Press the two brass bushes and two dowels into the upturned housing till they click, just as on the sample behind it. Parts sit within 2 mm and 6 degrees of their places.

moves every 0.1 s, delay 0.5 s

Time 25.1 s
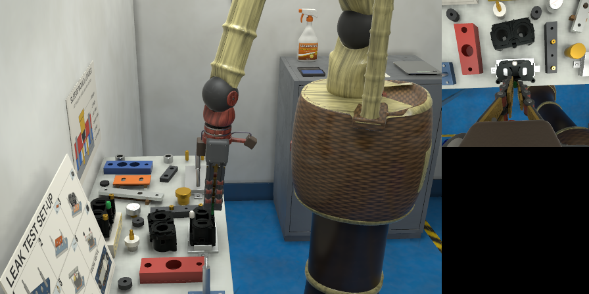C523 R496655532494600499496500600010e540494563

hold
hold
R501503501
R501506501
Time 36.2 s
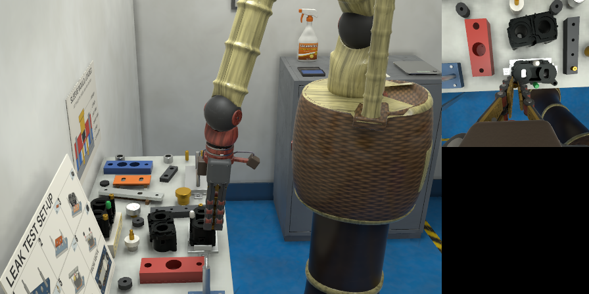C523 R497661519492600500497499600009e539502554

hold
R501498500500500500512
R501500500
hold
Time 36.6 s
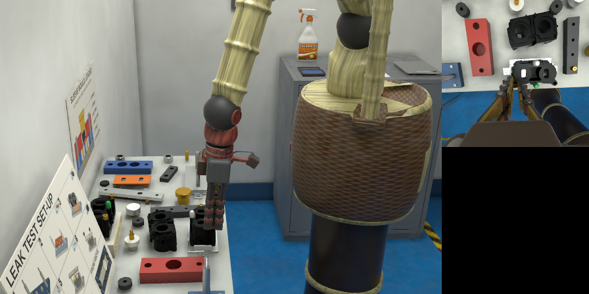C523 R497661520493600500497500600009e540501555

R502498500
R502493501
R501487502
R500478504
R499473509
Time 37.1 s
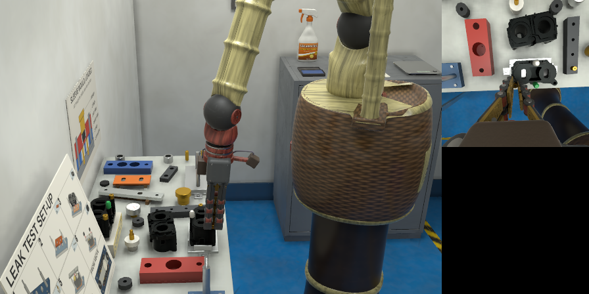C523 R497661520493600500497500600009e539501555

R496475524
R493483541
R490490550
R489496553
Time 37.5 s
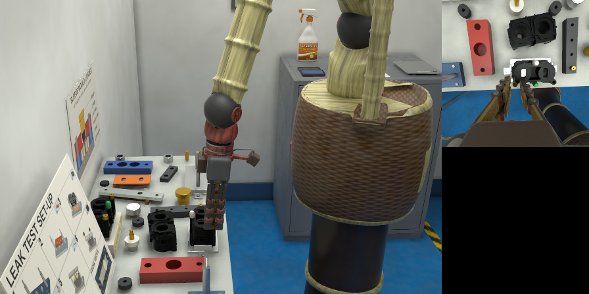C523 R497660519493600500497500600022e540499555

R490502554
R491507552
R492516545
R494524536501500500500
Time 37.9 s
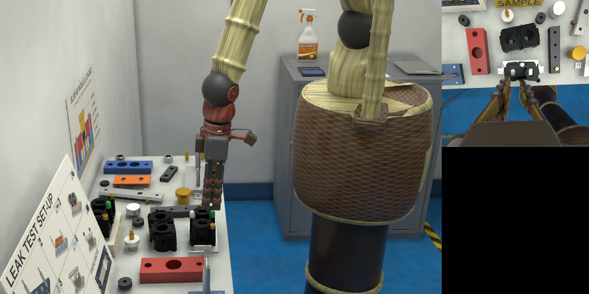C523 R495650529492600499497500600022e542491564

R497528522
R499525509
R501518502
R502510501
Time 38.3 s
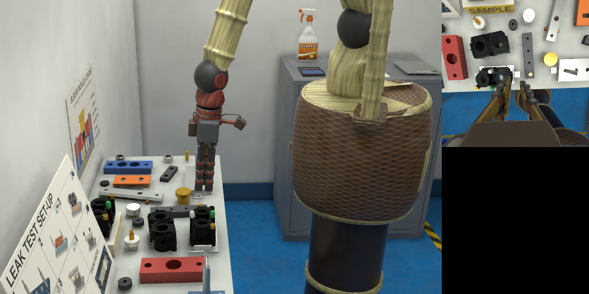C523 R490650552493600499497501600022e538489576

R502503501
hold
hold
hold
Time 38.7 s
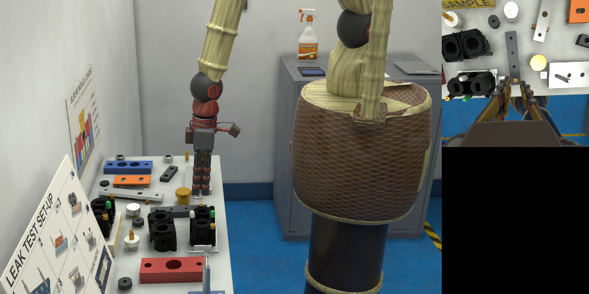C523 R488660562493600499497501600022e530496579

R500505500
R501511500
R502513501
R501510501
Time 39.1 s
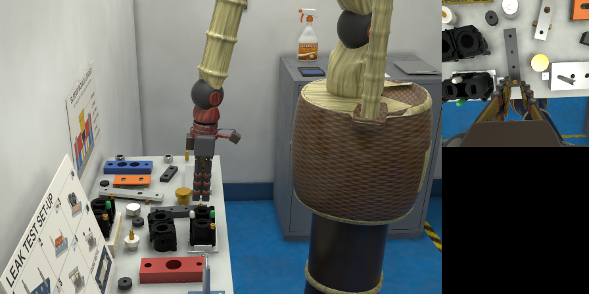C523 R489665562493600500497500600022e529499578

R501508501
R502505501
hold
R501499500
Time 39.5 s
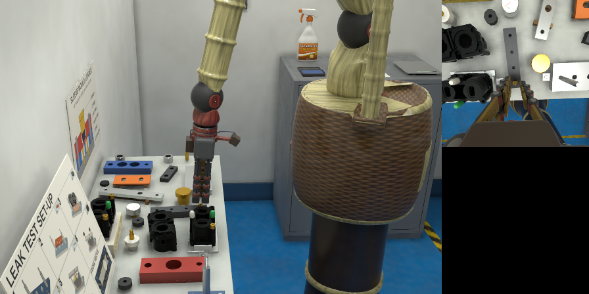C523 R488667562493600500497500600022e527501578

hold
R501499501500500500478
R501498501
hold
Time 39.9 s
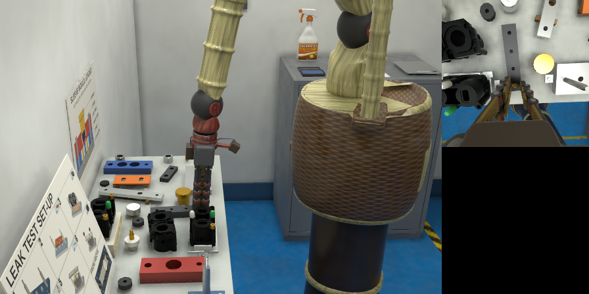C523 R488672562493600500497500600022e525504577

hold
hold
hold
hold
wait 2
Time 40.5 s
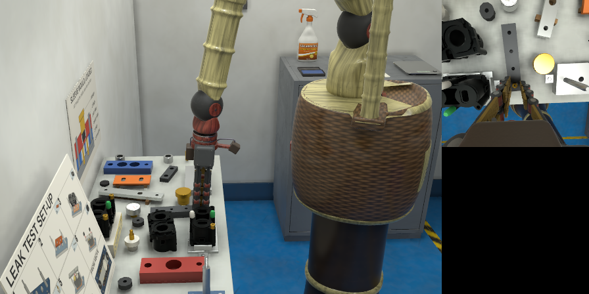C523 R488672562493600500497500600022e525505577

hold
hold
hold
R501495500
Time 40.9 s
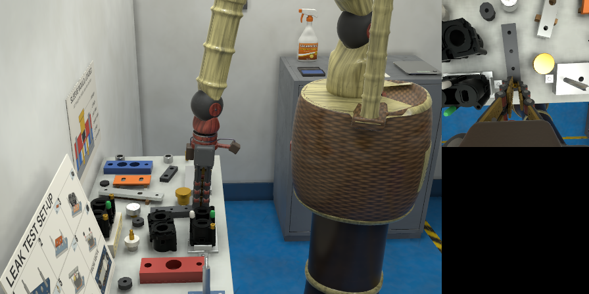C523 R488672562493600500497500600010e525505577

R501490500
R501482500
R502476501
R502469500
R502464497
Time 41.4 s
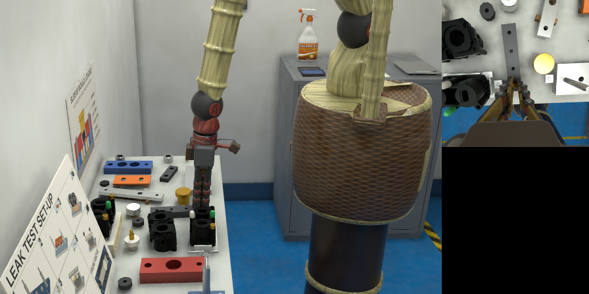C523 R488672562493600500497500600010e525505577

R506462488
R511465478
R514478470501500500500
R515492467
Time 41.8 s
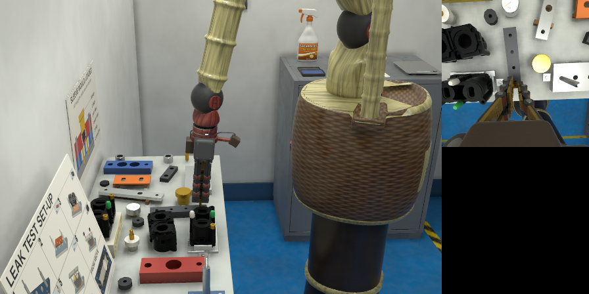C523 R488666562493600500497500600010e528499578

R514502472
R510505479
R507506488
R504504495
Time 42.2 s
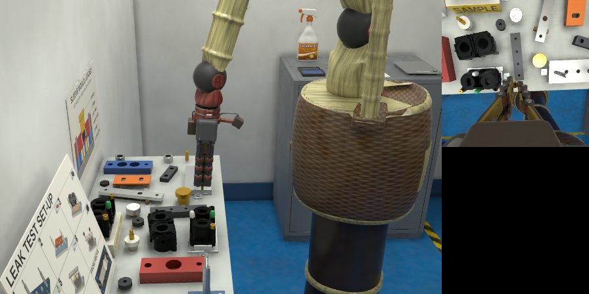C523 R490651557492600500497500600010e538489578

R503502499
hold
hold
hold
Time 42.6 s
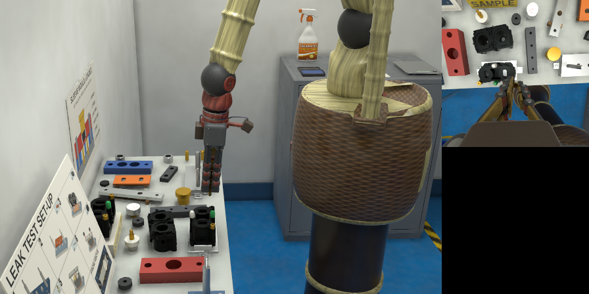C523 R495650545493600501497499600010e541489571

R501504502499500500500
R501508503
R502509503499501499500
R501506501
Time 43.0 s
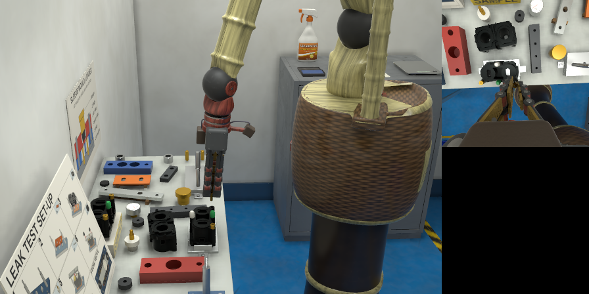C523 R496652543493600500497499600009e541490570

R501505500
R502503500
R502503500
R501503501
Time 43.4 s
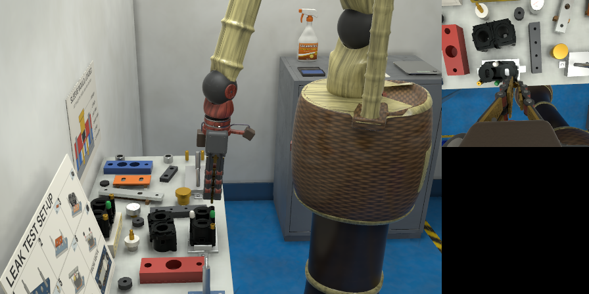C523 R496654544493600500497500600009e539492570

hold
hold
hold
hold
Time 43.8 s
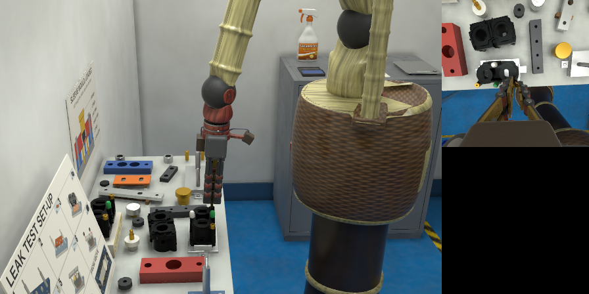C523 R496657544494600499498501600009e538494569

R502502500
R502506500
R501508500
R501508501
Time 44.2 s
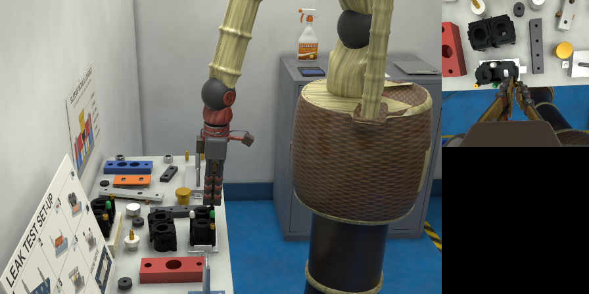C523 R496659544494600499498501600009e537495569

R501510501
R501512501
R501512500
hold
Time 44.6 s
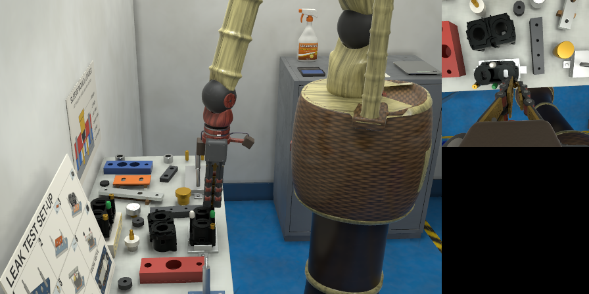C523 R496660544494600499498501600009e536496568

hold
R501505500
R501500500
R501498500
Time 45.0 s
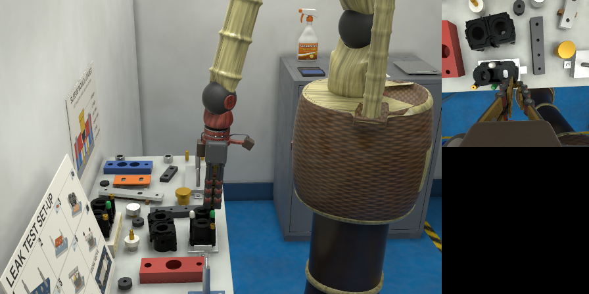C523 R496661544494600499498501600010e535497568

R501496500
R501495500
hold
hold
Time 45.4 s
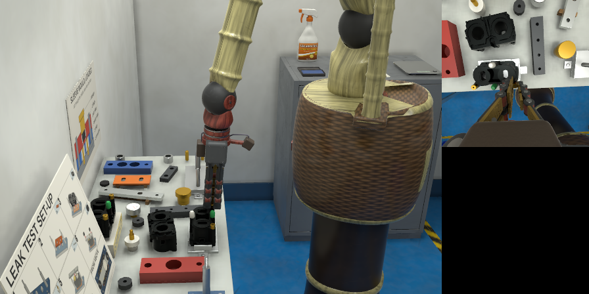C523 R496661544494600499498501600010e535497568

R502497501499500501500
hold
hold
hold
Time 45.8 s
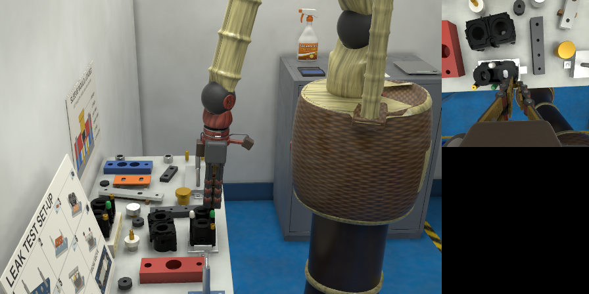C523 R496661544494600500498500600009e536497568

R501499501500500500512
R501501501
hold
R502499500
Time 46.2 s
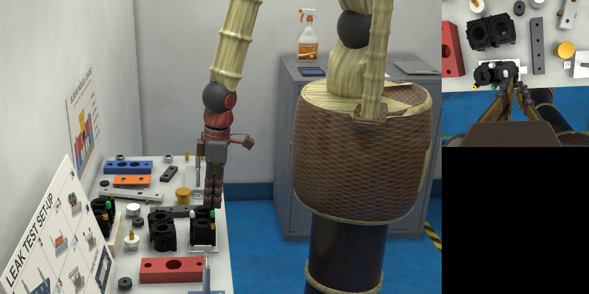C523 R496661544493600499498501600009e536496568

R502494500
R501489500500500500538
R501481500
R501474499
R500466495
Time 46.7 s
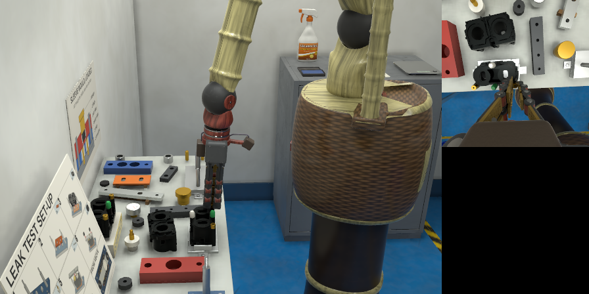C523 R496661544494600499498501600013e536497568

R499462492
R498465490
R497472489
R498481491
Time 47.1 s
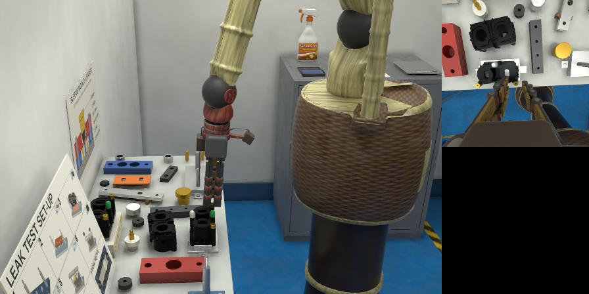C523 R496656544494600499498501600036e538494569

R499487494
hold
R501496500
hold
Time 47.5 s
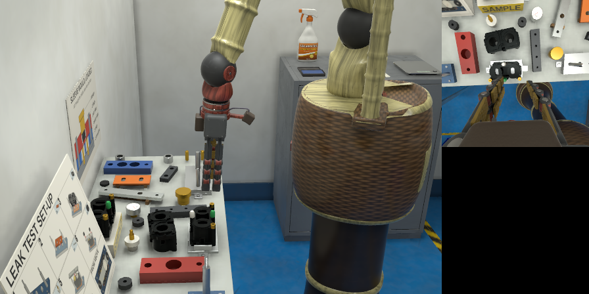C523 R496643541493600499498501600054e545485572

hold
hold
hold
hold
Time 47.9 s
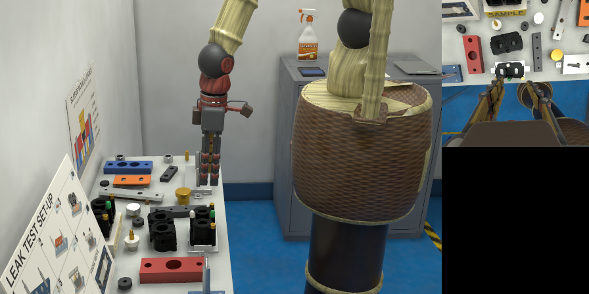C523 R494637538494600499498501600054e547482573

hold
hold
hold
hold
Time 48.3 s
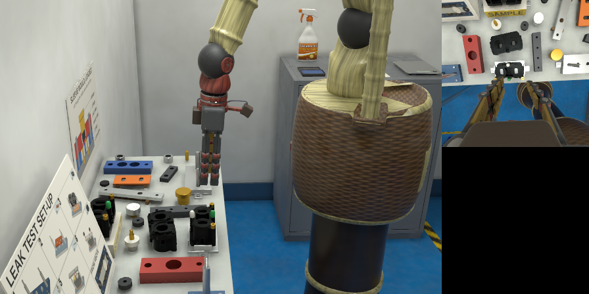C523 R494637538494600499498501600054e547482573

hold
hold
hold
hold
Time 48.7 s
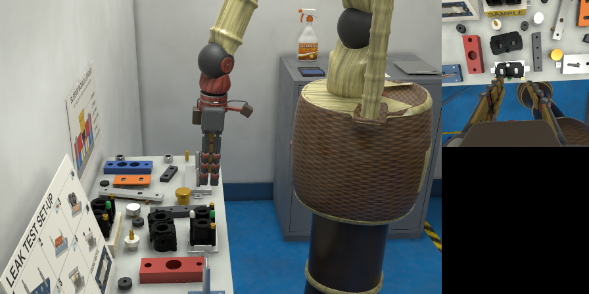C523 R494637538494600499498501600054e547482573

done
